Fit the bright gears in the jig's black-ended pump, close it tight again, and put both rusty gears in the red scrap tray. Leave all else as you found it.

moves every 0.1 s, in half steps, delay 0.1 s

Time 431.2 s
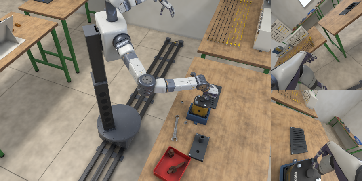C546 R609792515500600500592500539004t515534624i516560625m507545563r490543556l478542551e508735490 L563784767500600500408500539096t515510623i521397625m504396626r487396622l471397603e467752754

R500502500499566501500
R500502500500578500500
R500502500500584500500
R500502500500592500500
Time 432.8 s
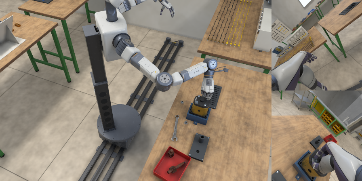C546 R609792515500600500484500401004t515534624i515561625m507545563r490543555l478542551e535751512 L563784767500600500408500539096t515510623i521397625m504396626r487396622l471397603e467752754

R500502500501450501500t500496500i500503500
R499500499500418500500t499496500i499503500e446472441
R500500497500392500500t500497500
R499500499500378500500m500500501r500499501l500500501
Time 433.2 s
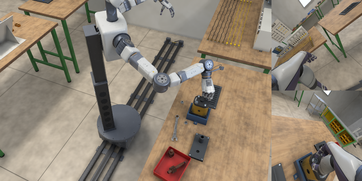C546 R609792515500600499522500402010t515529624i515564625m507545563r490543555l478542551e530747506 L563784767500600500408500539096t515510623i521397625m504396626r487396622l471397603e467752754

R500500500503370500500t500499500i500501500m500498504r500498504l501498503
R499498501503374500500i500501500m500499507r500499503l501497504
R500496500501386499500m500500505r500498506l500499504
R500496500501396499500m500500503r500499504l500499503
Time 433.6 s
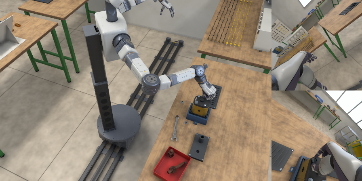C546 R609792515498600500588501452011t515528624i515566626m507543568r490542559l478540554e514737493 L563784767500600500408500539096t515510623i521397625m504396626r487396622l471397603e467752754

R501498499503406497500m500500502r500500504
R503498497503412497500m499500502r500500502l501500502
R503498497503418497500m499500502r500500502l501500502
R504498499501418499500m500500502r500500502
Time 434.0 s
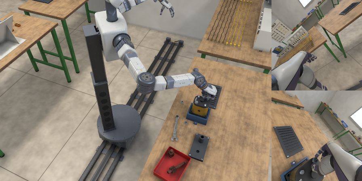C546 R609792515499600500600501506012t515528624i515566626m507543570r490541564l478539557e507731490 L563784767500600500408500539096t515510623i521397625m504396626r487396622l471397603e467752754

R503500500501418499500m500500502r500500502l500500502
R503500500501414499500m500500502
R503500500500410500500m500500502
R503500500500396500500e577546549
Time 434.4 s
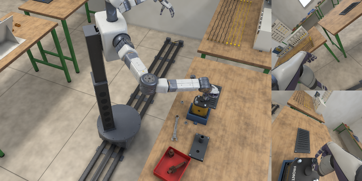C546 R609792515499600500581501558011t515528624i515566626m506543573r490541566l478539559e511735492 L563784767500600500408500539096t515510623i521397625m504396626r487396622l471397603e467752754

R501500501500386500500t500503501i500494500
R501500501500398500500
R500502503500422500500t500504500i500494500
R499500501499450501500t500503500i500498500
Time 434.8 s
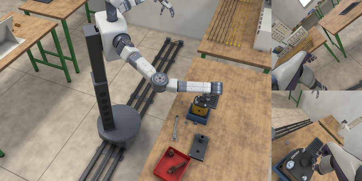C546 R610792515500600500518499598007t515531625i515562626m506543574r490541566l478539560e528743503 L563784767500600500408500539096t515510623i521397625m504396626r487396622l471397603e467752754

R497498500499472501500t501505498i501494498r500500499l501500499
R497498500499490501500t501511497i502489496m500500497r500500497l501500497
R499500499499508501500t501515495i502486495
R500500497499538501500m500500497r500500497l501500497
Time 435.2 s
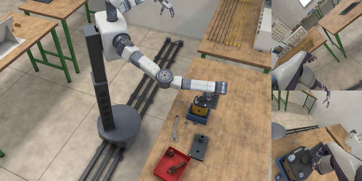C546 R609792515500600500501500600005t515532624i516559625m506543572r490541564l479539558e536743510 L563784767500600500408500539096t515510623i521397625m504396626r487396622l471397603e467752754

R499500499499568501500m500500497r500500497
R497500497499598499500m500500497r500500497l500500498
R497498497499612499500t502514496i502486495m500500497r500500497l500500498
R499498499501606499500
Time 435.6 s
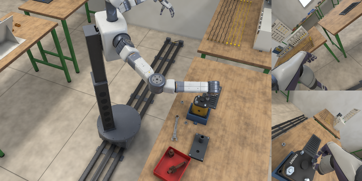C546 R609792515499600499540501592004t514533624i516559625m507543569r490541561l479539555e523743500 L563784767500600500408500539096t515510623i521397625m504396626r487396622l471397603e467752754

R499500499501596499500t503513496m500500497r500501497l500501498
R499500499500586497500
R497500500500584497500t504513496m500500497l500501498
R497500500500582497500m500500497r499501498
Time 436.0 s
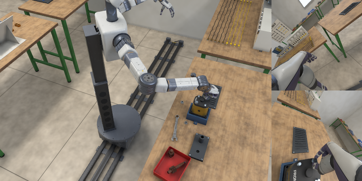C546 R609792515499600499588501547004t514533624i516560625m507544566r490541558l479540553e509734491 L563784767500600500408500539096t515510623i521397625m504396626r487396622l471397603e467752754

R497500500500580500500
R499500501500584500500m500501499r500501499l500501499
R499500501500590500500
R499500501499596499500
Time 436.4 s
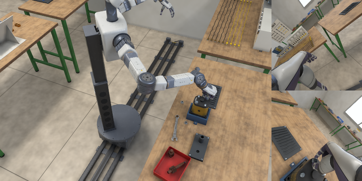C546 R609792515499600500600501494004t514533624i516560625m507544563r490542556l478541551e507731490 L563784767500600500408500539096t515510623i521397625m504396626r487396622l471397603e467752754

R499500501499610501500e553540528
R499500501499620501500
R500500503497628500500
R500500503497630500500
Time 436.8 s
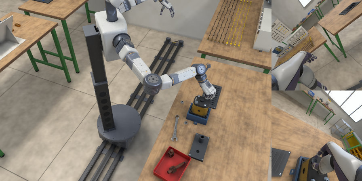C546 R609792515500600501571501429004t515533624i516560625m507545563r490542556l478542551e516739495 L563784767500600500408500539096t515510623i521397625m504396626r487396622l471397603e467752754

R500500503499630501500
R500500503499612501500t502509497i502491497
Rt500502500i500498500
R500498503499504501500t501499500i500502500
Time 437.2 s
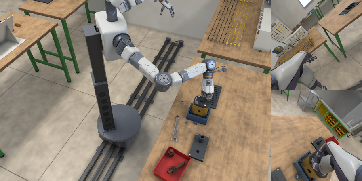C546 R609792515500600500488501401005t515533624i516560625m507545563r490542556l478542551e533749509 L563784767500600500408500539096t515510623i521397625m504396626r487396622l471397603e467752754

R500498500499452501500t501496500i499503500
R499500499500416500500t501495500i500503500
R499500499500392500500t500497500i500502500
R499500499500378500500i500502500m500500502r500499501l500499501
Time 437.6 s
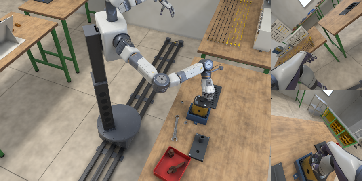C546 R609792515500600500524500403011t515529624i515564626m507545563r490542556l478542551e529748506 L563784767500600500408500539096t515510623i521397625m504396626r487396622l471397603e467752754

R500500500500372500500m500499505r500497503
R500498500503376500500t500499500m500499504r500499506l501498505
R500498500503388500500m500497505r500499505l501499504
R501498499501400499500m500498504
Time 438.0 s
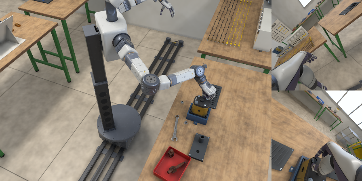C546 R609792515498600499589501454012t515528624i515566626m507543568r490540561l479540554e513737493 L563784767500600500408500539096t515510623i521397625m504396626r487396622l471397603e467752754

R501498499503408497500r500500502l500500504
R503498497503414497500m499500502r500500502
R503498497501420499500r500500502l500499502
R501498499501422499500m500501502r500500502l500500501
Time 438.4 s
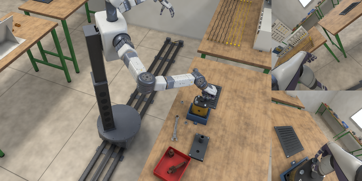C546 R609792515499600499599501514011t515528624i515566626m506541571r490540564l478539559e507731490 L563784767500600500408500539096t515510623i521397625m504396626r487396622l471397603e467752754

R503498500501420499500
R503500500501418499500r500500501
R503500500500410500500m500501501e554542529
R500502500500394500500
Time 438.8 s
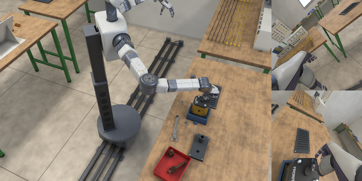C546 R609792515500600500577500563011t515528624i515566626m507542573r490540565l478539559e511735492 L563784767500600500408500539096t515510623i521397625m504396626r487396622l471397603e467752754

R501500501500386500500t500504501i500494500m500501501
R500502503501396501500t500504500
R500502503499420501500t500505500i501494500
R499500501499448501500t500502499i501496499
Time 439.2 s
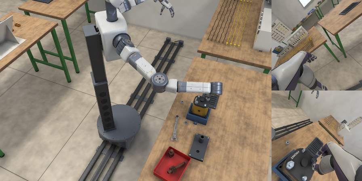C546 R609792515500600501518499598007t515531625i515562626m507543574r490540565l478539559e527744503 L563784767500600500408500539096t515510623i521397625m504396626r487396622l471397603e467752754

R497498500499470501500t500506498i501493497m500500499
R499500499t500512497i501489496m500500497r500500497l501500497
Rt501515495i502487495
Rm500500497r500500497
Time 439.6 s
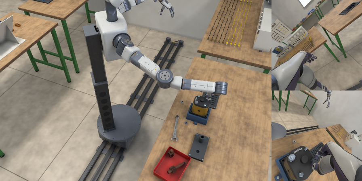C546 R609792515500600501499499600004t516532624i516559625m507543572r490540564l479539558e536744511 L563784767500600500408500539096t515510623i521397625m504396626r487396622l471397603e467752754

Rt501514496i502487496m500500497r500500497l501500498
Rm500500497l500500498
Rm500500497r500500497l500500498
R499500499m500500497r500500497l500500498
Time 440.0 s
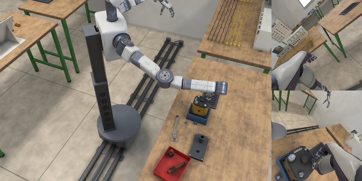C546 R609792515500600500500500600004t516532624i516559625m507544569r491540561l479539555e536744511 L563784767500600500408500539096t515510623i521397625m504396626r487396622l471397603e467752754

hold
R499498499m500500497r499501498l500501498
hold
hold
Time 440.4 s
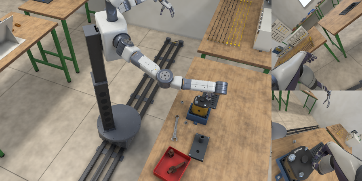C546 R609792515500600500500500600004t516533624i516560626m507544565r490540558l479540552e536744511 L563784767500600500408500539096t515510623i521397625m504396626r487396622l471397603e467752754

R499500499500502500500i503486495m500501498r500501499l500501499
R499500499500510500500
R499500499499532501500e461496463
R497500497499560501500t501513496r500502499l500501499
R497500497499592499500
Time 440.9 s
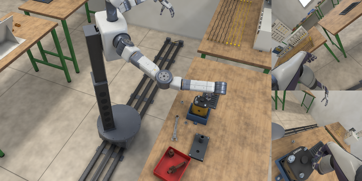C546 R609792515500600500504500600004t516533624i517560626m507545563r490541556l478541551e533744508 L563784767500600500408500539096t515510623i521397625m504396626r487396622l471397603e467752754

R497500497500612497500
R497498497501608499500
R497500497501596499500
R499500499501588499500t505512496i501485495
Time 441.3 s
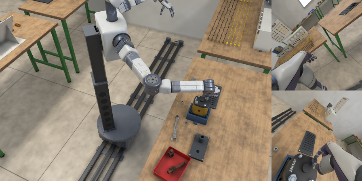C546 R609792515499600499569501573004t514534624i517560626m507545563r490543556l478542551e515738494 L563784767500600500408500539096t515510623i521397625m504396626r487396622l471397603e467752754

R497500500500582497500
R497500500500578497500
R497500500500578500500
R497500500500582500500
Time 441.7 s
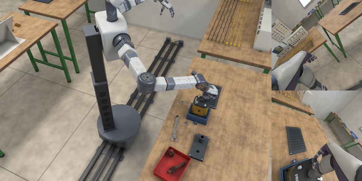C546 R609792515500600500595501531004t515534624i516560626m507545563r490543556l478542551e507731490 L563784767500600500408500539096t515510623i521397625m504396626r487396622l471397603e467752754

R499500501500588500500
R499500501499594499500
R499500501499604501500
R499500501499618501500e570554541
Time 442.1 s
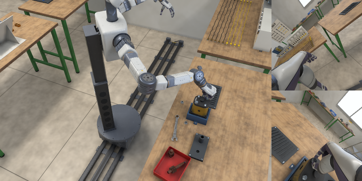C546 R609792515500600500597500475004t516534624i516560626m507545563r490543556l478542551e509733491 L563784767500600500408500539096t515510623i521397625m504396626r487396622l471397603e467752754

R500500500500626500500
R501500501497628500500
R500500503499630501500
R500500503499622501500t501511497i501490497e591540587
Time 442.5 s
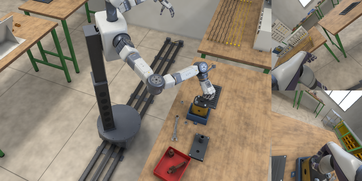C546 R609792515500600501550501413005t517532624i516559626m507545563r490543556l478542551e523744500 L563784767500600500408500539096t515510623i521397625m504396626r487396622l471397603e467752754

R500500503499580501500t501504499i501496499
R500498503497524503500t501499500i500501500
R499500501499464501500t501497500i500503500
R499500499500424500500t501495500i499504500
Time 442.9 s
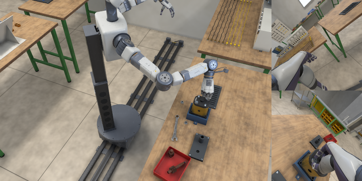C546 R609792515500600500487500401006t516531624i516560626m507545563r490543556l478542551e534749511 L563784767500600500408500539096t515510623i521397625m504396626r487396622l471397603e467752754

R499500499500396500500t501497500
R499498499500382500500t500499500i500503500m500500502r500499501l500499501
R500500500501376501500t499500500r500499502l501497503
R500500500503374500500m499499507r500498506l500499504
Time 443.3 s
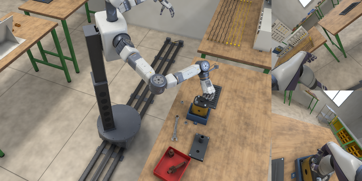C546 R609792515500600499538500408012t517528624i515564626m507545563r490543556l478542551e522744499 L563784767500600500408500539096t515510623i521397625m504396626r487396622l471397603e467752754

R500498500503382500500t499500500m499499504r500499504l501498504
R500496500503394497500t499500500i499500499m500498505l501499505
R501498499503406497500m500499504r500500502
R503498500503414497500l500500503
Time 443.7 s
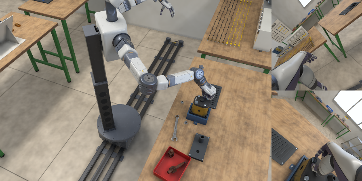C546 R609792515498600499596501473012t516528624i516566626m506543569r490541561l479539556e509733491 L563784767500600500408500539096t515510623i521397625m504396626r487396622l471397603e467752754

R504498499501420499500m500500502r500500502
R503498497501422499500m500501502r500500502
R501500499501422499500r500500502
R500500500501418499500r500500502
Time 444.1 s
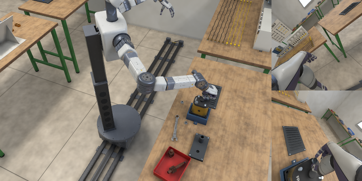C546 R609792515499600499596501529011t515528624i515566625m506542573r490541563l478539559e507732490 L563784767500600500408500539096t515510623i521397625m504396626r487396622l471397603e467752754

R500500500500414500500
R503500500500400500500m500500501e570546541
R503502500500386500500t500504500i500497500r500499501
R503500503500392500500i500501500
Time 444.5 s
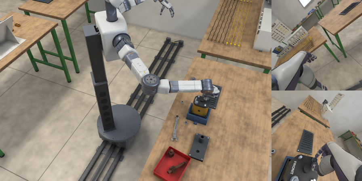C546 R609792514500600499563501578012t515528624i515566625m506543574r490541565l479539559e516739494 L563784767500600500408500539096t515510623i521397625m504396626r487396622l471397603e467752754

R501502504500414503500t500504500
R499500501499442501500t500503500
R497498500499464501500t500503500
Rt500502499i501498500
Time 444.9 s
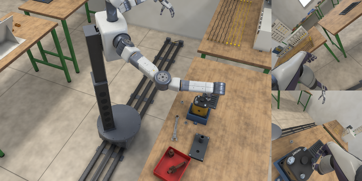C546 R610792515500600501511499599008t515532624i515567625m507543574r490540566l479539559e533744508 L563784767500600500408500539096t515510623i521397625m504396626r487396622l471397603e467752754

R499500501499502501500t500507498i501493499m500500498r500501498l500500499
R500502500499530501500t501512496i502488497m500500497r500500497l501500497
R500500500499558501500t501512496i501489497m500500497r500500497
R499500499500588500500t501513496i501491497m500500497r500500497l501501497
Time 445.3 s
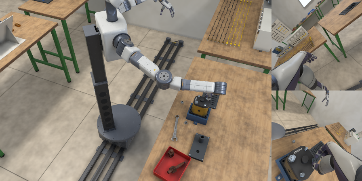C546 R609792515500600500503500600005t515533624i516563625m507543573r490540565l478539558e533744508 L563784767500600500408500539096t515510623i521397625m504396626r487396622l471397603e467752754

R499498499499610499500m500500497r500500497
R500498500500610497500m500500497r500500497l500500498
R500498500500598497500i501490497m500500497r500500497l500500498
R500500500501588499500m500500497l500500498
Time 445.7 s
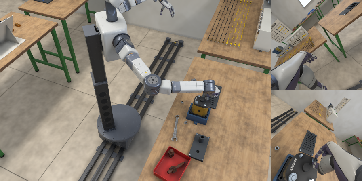C546 R609792515499600499567502574003t514535623i516562624m507543569r491540561l479540555e515739494 L563784767501600500408500539096t515510623i521397625m504396626r487396622l471397603e467752754

R500500500501584499500m500500497r500501497l500501498
R500500500501580499500
R500500500501578499500t503511496m500501498r499501498l500501499
R500500500500582500500
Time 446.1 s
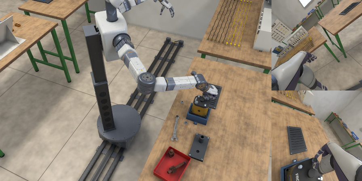C546 R609792515499600500597501526003t514535623i516562624m507543565r491541557l479540552e507731490 L563784767500600500408500539096t515510623i521397625m504396626r487396622l471397603e467752754

R501500499500586500500
R501500499499592499500m500501499r500502499l500501499
R501500499499604499500e546538523
R501500499500616500500
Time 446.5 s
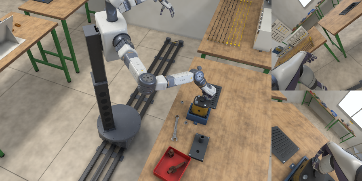C546 R609793515499600500595501469003t515535623i516562624m507545564r490542556l478541551e509734491 L563784767500600500408500539096t515510623i521397625m504396626r487396622l471397603e467752754

R501500499500626500500
R501500499499628501500
R501500499499628501500e593552580
R499500499499626501500t501511497i501493498
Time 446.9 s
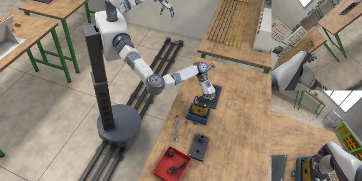C546 R609792515501600501542500409004t515534623i516561624m507545563r490543556l478542551e523745500 L563784767500600500408500539096t515510623i521397625m504396626r487396622l471397603e467752754

R497498500499584501500t501505499i501497499
R497500500500528503500t501500500i500501500
R497500497500468503500t501498500i500501500
R497500497500428500500
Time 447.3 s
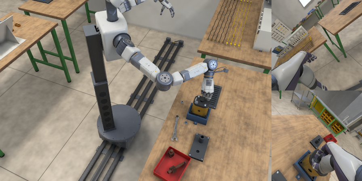C546 R609792515501600500486500401005t515534624i516562624m507545563r490543556l478542551e534750511 L564784767500600500408500539096t515510623i521397625m504396626r487396622l471397603e467752754

R497500497500398500500
R499500499501382501500i500499500
R500500500501374501500
R500500500503372500500t499502499
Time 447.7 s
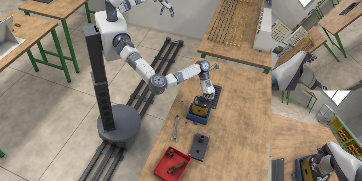C546 R609792515499600500545500411009t516530624i516563624m507545563r490543556l478542551e523745500 L563784767500600500408500539096t515510623i521397625m504396626r487396622l471397603e467752754

R500500500501378499500t499502499
R500498500501392499500i500498500
R501498501501402499500
R501498501503412497500i500497499
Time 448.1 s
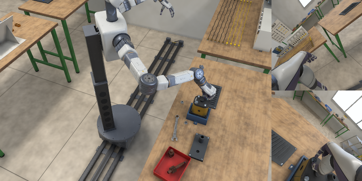C546 R609793515499600499596501471007t516532623i516563625m507545563r490543556l478542551e509734491 L563784767500600500408500539096t515510623i521397625m504396626r487396622l471397603e467752754

R501500501503418497500
R501500501501420499500t500501500
R501500501501420499500i501496499
R501500501500416500500
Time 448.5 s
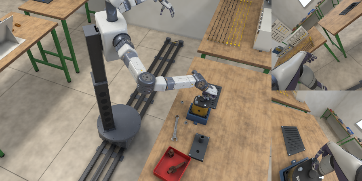C546 R609792515500600499598501521008t515532623i515563625m507545563r490543556l478542551e507731490 L563784767500600500408500539096t515510623i521397625m504396626r487396622l471397603e467752754

R500500503500412500500t500501500i501495498e542532522
R499500501500400500500
R501498499500388500500t500499501i500501500m500498509r500498507l501498506
R500500500501392501500t500503500i500497500m499498510r500497509l501497508
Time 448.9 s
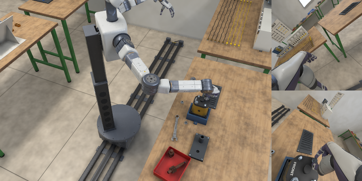C546 R609792515500600499564501577007t515532623i516562624m507545563r490543556l478542551e515738494 L563784767500600500408500539096t515510623i521397625m504396626r487396622l471397603e467752754

R499502501501410501500t501509498i501492499m499499505r500499505l501499504
R499500501499440501500t501512496i501489497m500500497r500501498l500501498
R499500501499464501500m500500497r500500497l501500498
R497500500499482501500t501513496i502489496m500500497r500500497l500500498
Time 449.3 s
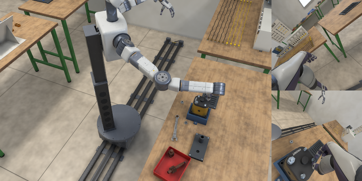C546 R609792515500600501507499600004t516533624i516561625m506543570r490541562l479540556e533744508 L563784767500600500408500539096t515510623i521397625m504396626r487396622l471397603e467752754

Ri502489497m500500497r500501497l500501498
R499500499497498500500r500501497l500501498
Rm500500497r500501497l500501498
hold
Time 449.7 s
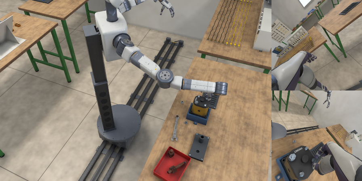C546 R609792515500600501499499600004t515533624i516561624m506543566r490542559l479541553e536744511 L563784767500600500408500539096t515510623i521397625m504396626r487396622l471397603e467752754

hold
R500500500500504500500m500501499r499501499l500501499
R500500500500516500500
R499500499500542500500
